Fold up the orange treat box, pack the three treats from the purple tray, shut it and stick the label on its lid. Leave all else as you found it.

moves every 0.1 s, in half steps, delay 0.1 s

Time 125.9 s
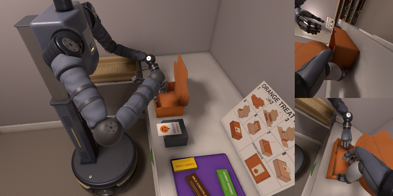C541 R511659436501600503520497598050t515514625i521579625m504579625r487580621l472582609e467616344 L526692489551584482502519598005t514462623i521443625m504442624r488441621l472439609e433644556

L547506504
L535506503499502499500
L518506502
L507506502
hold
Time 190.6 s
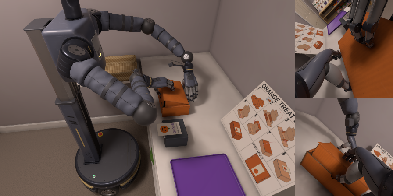C541 R523671460534593513587463532059t515511625i521585625m504585625r488585622l472588609e497619367 L557683465499600500486500599096t516511623i521395624m504393625r488393622l472395602e501602534

R492512500490500528500t500497500e517478509 Lt501497501
R493516501490500525500 Lt501497501i501500500
R496518501490500522500 Li500501500
R496516501494500517500 Lt501500500i500503501
R496514501497500511500 Li500505501
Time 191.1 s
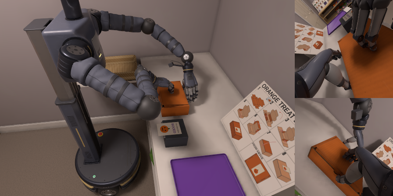C541 R521674460512599504593487534065t515508625i521587625m504588625r488587622l473589609e500615370 L557683465499600500487500599096t516507624i522395624m504393625r488393622l472395602e501602534

R497510500498500507500i500499500m501497501 Lt500501499i499501500
Rm501496501 Li499498500
Li500497500
Rm500495500 Lt500502501i500498500
R497504500m500495500 Lt500503501
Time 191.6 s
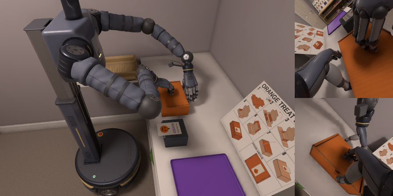C541 R521676460507600502594492534065t515508625i521586625m504589626r488587622l473589609e501615371 L557683465499600500487500599096t516507623i521394624m504393625r488393622l472395602e501602534

Rm500495500 Lt500503500
Rm500495500 Lt500503499
hold
Re500496500 L500502500e500498497
R497506500m500495500e499490501 Le499496493
Re496488501 Le498494491
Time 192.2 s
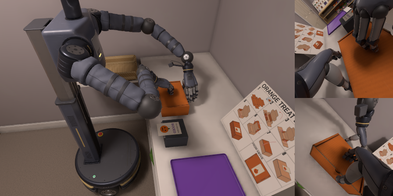C541 R521676460507600502594492534064t515508625i521586625m504586625r488587622l473589609e501615371 L557683465499600500486500599096t515513623i521394624m504393625r488393622l472395602e501602534

R497504500e493488501 Le496492490
Re493488501 Le496492490
R497502500 L499498499
Lt500499500
R499504499m501498500 L500500500
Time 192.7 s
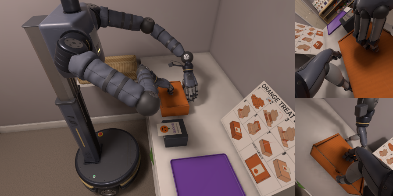C541 R520676460507600502594492534063t515508625i521586625m504584625r488587622l473589609e500611371 L557683465499600500487500599096t515513623i521394624m504393625r488393622l472395602e500600532

hold
Rm501499500
Rm501500500
hold
hold
Rm500501500
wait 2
Rm499501501
hold
R501490499t500505500i500494500m500494501r500494500l500494500 Lt500488501i500505501m500507500r500506500l500504503
R505456493501500499500t500511500i500488500m500488501r500488500l500488500 Lt500482502i500512501m500513500r500512500l500509505
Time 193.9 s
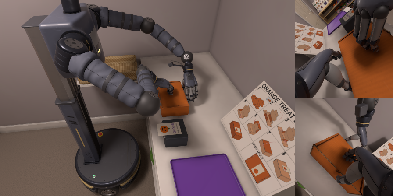C541 R520676460507600502594493534063t515508625i521586625m504586625r488586622l473589609e499611371 L557683465499600500487500599096t515511623i521394624m504393625r488393622l472396602e500600532

R514430479503500492500i500488500m500488500r500488500l500489500e503460470 L504494502500502500500t500483501i500513501m500513500r500511500
R528438453507502480500t500510500i500488500m500487500r500488500l500489500e486462443 L517474501501502499500t500486500i500512500m500512500r500511500l500507503
R540458428508504471500t500510500i500495500m500494500r500495500l500491500e464476422 L524452503501502499500t500488500i500511500m500512500r500511500l500507503
R545470416511504468500t500509500i500495500m500494500r500495500l500496500e449484414 L517430509503502497500t500488500i500511500m500512500r500511500l500511503
R546474414512504465500t500504500i500496500r500496500l500497500e442488415 L500422524506502500500t500495500i500511500m500512500r500511500l501517502
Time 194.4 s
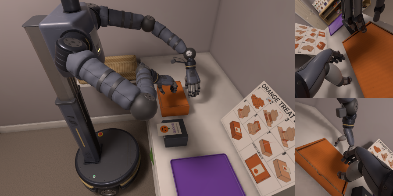C541 R528662449523597507592476532032t515523625i521571626m504569626r488571622l473571609e496604360 L561676466500600501488499599058t515487624i521414626m504414625r488412622l472408608e501597531

R542478418512504465500t500502499i500497499m500498499e437492425 L486432556513504502500t500497500i500510500m500510500r500512500
R532482422510506466500t501508498i500494499m500497499e438494435 L474446581518504502500t500498500i500505500m500505500r500505500l500503499
R516490426508508471500t500501500i500499500m500499500 L468452589520504501500i500503500m499503500r500505500l500501500
R495500429507510472500 L471462578518504502500t500499500i500502500l500501500
R473510432504514475500 L485478543t501486497i500510498m500505499
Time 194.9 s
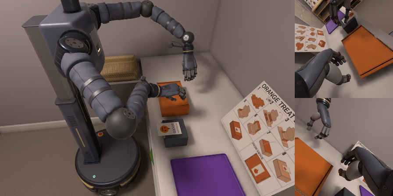C541 R537657427551585514582447523021t515529624i521565625m504565625r488567622l473569609e480602340 L555659484500599515491485599042t515482624i521425626m504425625r488423622l473421609e499580545

R455520436504516478500t500499500m500501500 Lt500499500i500502500m500501500
R438530440504518480500e454520482 Li500498500
R425536444502520482500e461524490 Lm500498501
R420536445501522483500
R420536445501522483500
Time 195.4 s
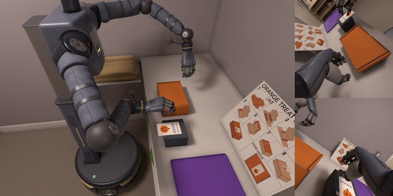C541 R524662412567574508573433510024t515528624i521566625m504566625r488567622l473569609e466607333 L554658488499598517492483598038t515480624i521427625m504426625r488425622l473423609e498577548

R420536445501522483500
R419538447501520483500
R420538445501520483500e473536509
R430532453501518486500e473532509
R461518476500512492500e478522506
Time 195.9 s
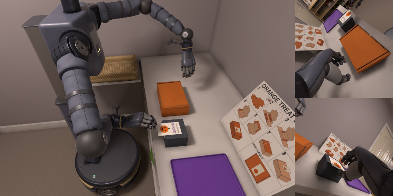C541 R501673394579561493561421495024t515527624i521566625m504567625r488567622l473569609e456616334 L554658488499598517492483598039t515480624i521426625m504426626r488425622l473423609e498577548

R490506492
hold
R503500500499500501500
R506500500
R517502501
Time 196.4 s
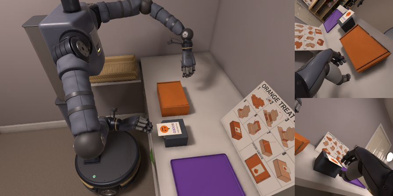C541 R498674392580559490559420493024t515527624i521566625m504567625r488567622l473569609e453619334 L554658488499598517492483598040t515480624i521426625m504426626r488425622l473423609e498577548

R530504503
R534506504
R534506504
R534504504
R534504504
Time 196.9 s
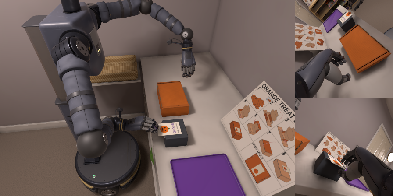C541 R506675393580559490559420493024t515527624i521566625m504567625r488567622l473569609e455619335 L554658488499598517492483598040t515480624i521426625m504426626r488425622l473423609e498577548

R534504502
R530504503
R515502502
R504500502
hold
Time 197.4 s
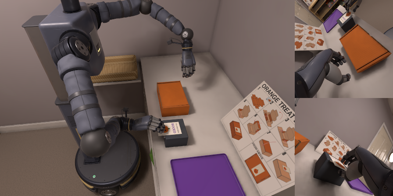C541 R513676394580559490559420493024t515527624i521566625m504567625r488567622l473569609e458619336 L554658488499598517492483598040t515480624i521426625m504426626r488425622l473423609e498577548

hold
Rt500505500i500495500m500495500r500495500l500495500
hold
Ri500495500m500495500r500495500l500495500
Rt500504500i500495500m500495500r500495500l500494500
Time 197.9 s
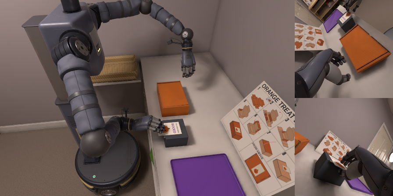C541 R513676394580559490559420493016t515531624i521562625m504562625r488563622l473565610e458619336 L554658488499598517492483598040t515480624i521426625m504426626r488425622l473423609e498577548

Rt500504500i500495500m500495500r500495500l500494500
Rt500504500i500495500m500495500r500495500l500494500
Rt500504500i500495500m500494500r500495500l500494500
Rt500504500i500495500m500495500r500495500l500494500
Rt500504500i500495500m500495500r500495500
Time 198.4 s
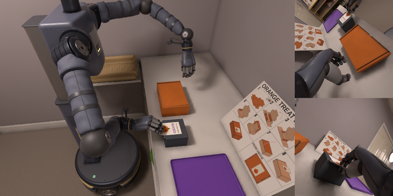C541 R513676394580559490559420493003t515537624i521555626m504555626r488555622l472556610e458619336 L554658488499598517492483598040t515480624i521426625m504426626r488425622l473423609e498577548

Rt500502499i500498499m500499499r500494500l500495500
Rt501509497i499495498m500497498
Rt502517493i499492496m500495496r500497498 L500500500
Rt502520492i499491496m501494497r501496498
Rt502518493r501495498
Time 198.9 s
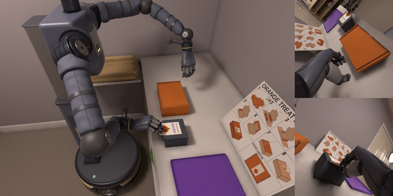C541 R513676394580559490559419493000t515539624i521552625m504554625r487552622l472550610e458619336 L554658488499598517492483598040t515480624i521426625m504426626r488425622l473423609e498577548

Ri499490496m501493497r501495498
hold
hold
R501492499i500491496e506492497
R504480499e507486493
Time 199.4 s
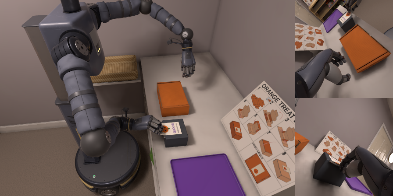C541 R513676394580559490559419494000t515540623i520552625m505554625r487552622l472550610e458619336 L554658488499598517492483598040t515480624i521426625m504426626r488425622l473423609e498577548

R503470500
R497464500
R492456500
R483450499
R470446497
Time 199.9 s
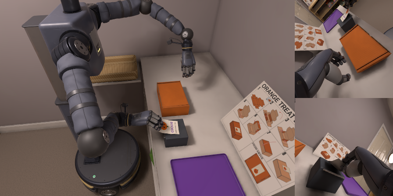C541 R512666394580560490559420493000t515542623i521553625m505552625r488548620l472550610e457615333 L554658488499598517492483598040t515480624i521426625m504426626r488425622l473423609e498577548

R458444495
R442446496
R431452495
R431458501t501514495i499489496e481488491
R441466510
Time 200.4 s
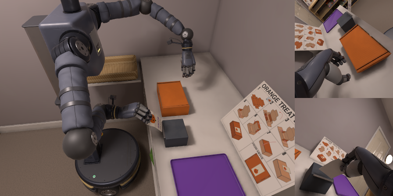C541 R498652393580560490559420493000t515542623i521553625m505552625r488548620l472550610e451608328 L554658488499598517492483598040t515480624i521426625m504426626r488425622l473423609e498577548

R473478530499498499500e494524508
R505490550496496498500e498546521
R534498570494496500500e512566537
R554504583494496500500
R564506588494496500500
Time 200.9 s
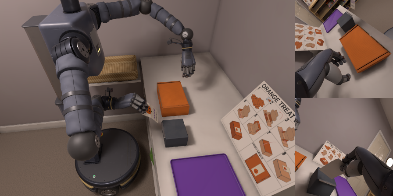C541 R497648405580559490559419497000t515542623i520553625m505552625r488548620l472550610e450616332 L554658488499598517492483598040t515480624i521426625m504426626r488425622l473423609e498577548

R567506588494496500500
R564506588494496500500e558550572
R562504589494494500500e559540574
R564504588494494500500e555534575
R564506588494494500500e549530574
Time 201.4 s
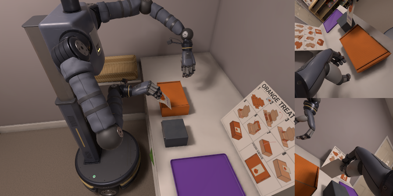C541 R515650429581558490559419504000t515542623i520553625m505552625r488548620l472550610e465632351 L554658488499598517492483598040t515480624i521426625m504426626r488425622l473423609e498577548

R564506588496494498500e547524576
R563506586496496498500e546518577
R563506586494496500500e542512578
R558506582494496500500e536506572
R536504551497496500500
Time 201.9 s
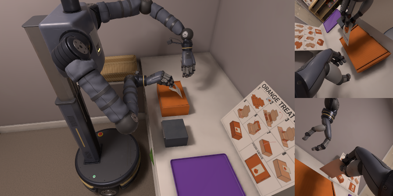C541 R532651453582557490558419510000t515542623i520553625m505552625r488548620l472550610e477638372 L554658488499598517492483598040t515480624i521426625m504426626r488425622l473423609e498577548

hold
hold
hold
hold
hold
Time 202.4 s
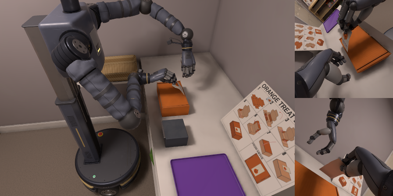C541 R535652457582557491557419512000t515542623i520553625m505552625r488548620l472550610e480639378 L554658487499598517492483598040t515480624i521426625m504426626r488425622l473423609e498577548

R499518501497500500500
R497534500494500500500
R496534498
R493528498499498499500 L497502494
R483528499t501513495i500488495m500496498 L486512467
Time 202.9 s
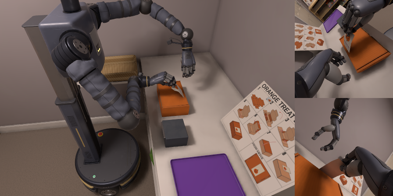C541 R534658457582556489557419514000t515542623i520553625m505552625r488548620l472550610e478640378 L554658488499598517492483598040t515480624i521426625m504426626r488425622l473423609e498577548

R476530497 L473524435
R475532496e489510502 L467528419
R475532496e490508504 L468530418
R477534499i498490495m500494497e488510505 L472530431
R482534501 L477532448
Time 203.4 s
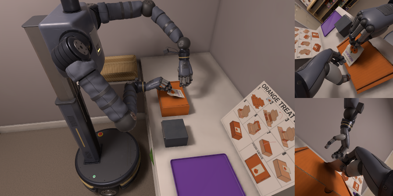C541 R529665457582556490557419514000t516542623i523552625m504553625r488548620l472550610e475642378 L548664472499598518492482598040t515480624i521426625m504426626r488425622l473423609e501578540

R489522499 L486532472
L493532490
R500500500 L496534498
L496532501
L499518501
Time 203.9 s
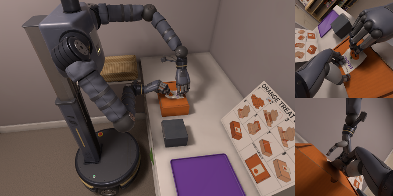C541 R526670457582556490557419514000t515542623i522552625m504553625r488548620l472550610e473644379 L544673464499599517492483598039t515480624i521426625m504427625r488425622l473423609e503583534

hold
L500512503i500498501m500497501
Li500497501
Rt501510496i498492497m500496498 L498512504m500496501
Rt500503499i499497499m500499499 Li500496501
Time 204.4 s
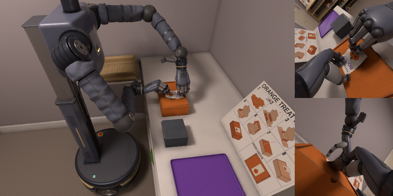C541 R526670457582556490557419514000t516542623i522552625m504553625r488548620l472550610e473644379 L544673464499599516492484598037t515481624i521428625m504428625r488425622l473423609e503584534

Rt500499500i500501500m500501500r500501500l500501500 Li500495501m500495501
Rt500498500i501502500m500502500r500503500l500503500
Rt500497500i501503500m500503500r500504500l500504500 Li500494501
Rt500496500i501504500m500505500r500505500l500505500
Rt500489500i500509500m500510500r500510500l500515500 Lm500495501
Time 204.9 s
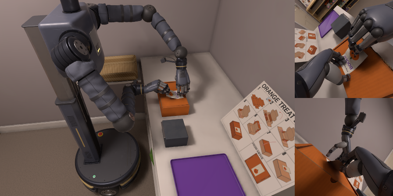C541 R526670457582556490557419514001t515539623i522555625m504555625r488551620l472553610e473644379 L544673464499599516492484598038t515481624i521428625m504426625r488425622l473423609e503584534

Rt500487500i499508500m500508500l500513500 Li500494501
Rt499488500r499510501 Li500493501
Rt499492500r499507501
Ri499501500 Lm500496502
Rt498498501 Li500493502
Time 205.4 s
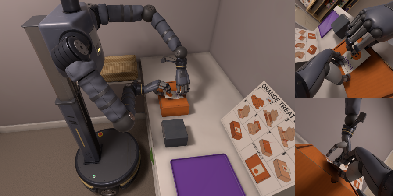C541 R526670457582556490557419514024t516525624i522564625m504564625r487564621l472567610e473644379 L544673464499599516492484598039t515481624i521427625m504426625r488425622l473423609e503584534

hold
Rt498501501 Li500492501
R499500499t498502500
R482500498t498503500
R463502495 L496512501i501491501
